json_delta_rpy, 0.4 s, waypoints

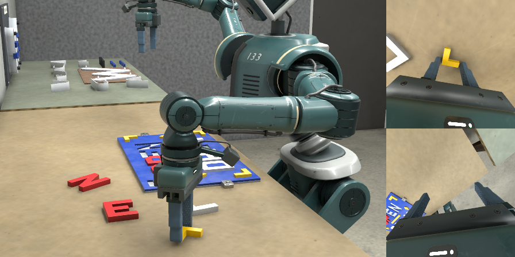R 301 -474 230, 0 0 -100, -51 -86 0, 110. L 450 545 18, 1 0 -100, 54 84 1, 48. Base. Camera 670 1396 422, -27 -93 -25, -96 27 0

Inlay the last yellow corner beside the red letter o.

{"left": {"position": {"x": 0.0, "y": 0.1, "z": 3.0}, "grip": 0.30}, "base": {"forward": -0.1, "left": -0.2, "turn_left": 0.0}}
